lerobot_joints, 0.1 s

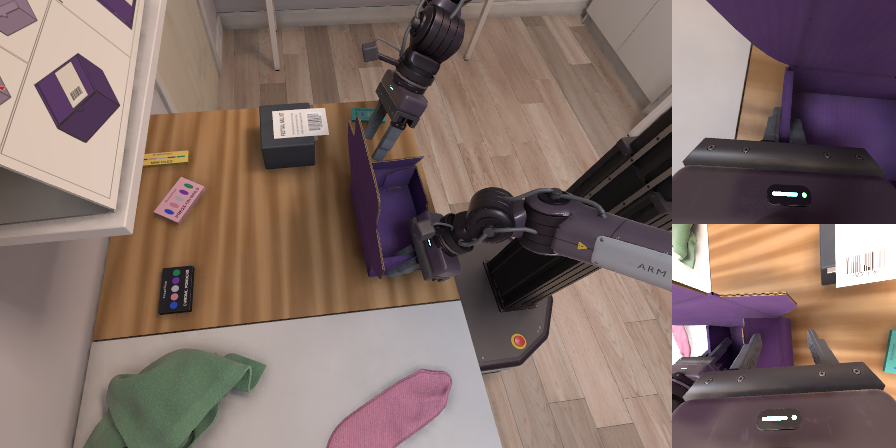R joints 3 45 -45 105 -24 -38 84, 415 -131 123, 42 29 -86, 4 -95 -30, 65. L joints 0 21 -60 81 29 -43 41, 404 86 24, 57 2 -82, 3 -100 0, 9. Torso joints 931. Base. Camera 569 315 668, -9 -46 -88, -99 13 4
{"right_j1.pos": 3.1, "right_j2.pos": 45.2, "right_j3.pos": -45.2, "right_j4.pos": 104.5, "right_j5.pos": -23.8, "right_j6.pos": -38.2, "right_j7.pos": 84.5, "right_grip.pos": 60, "left_j1.pos": -0.1, "left_j2.pos": 20.7, "left_j3.pos": -59.7, "left_j4.pos": 80.6, "left_j5.pos": 29.3, "left_j6.pos": -42.5, "left_j7.pos": 40.9, "left_grip.pos": 8, "t1.pos": 931.2, "forward.pos": 0.0, "left.pos": 0.0, "turn_left.pos": 0.0}

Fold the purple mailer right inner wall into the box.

{"right_j1.pos": 3.1, "right_j2.pos": 42.8, "right_j3.pos": -48.0, "right_j4.pos": 102.8, "right_j5.pos": -18.0, "right_j6.pos": -39.4, "right_j7.pos": 80.4, "right_grip.pos": 66, "left_j1.pos": 0.0, "left_j2.pos": 20.2, "left_j3.pos": -59.8, "left_j4.pos": 79.4, "left_j5.pos": 29.1, "left_j6.pos": -41.9, "left_j7.pos": 41.3, "left_grip.pos": 0, "t1.pos": 930.7, "forward.pos": 0.0, "left.pos": 0.0, "turn_left.pos": 0.0}
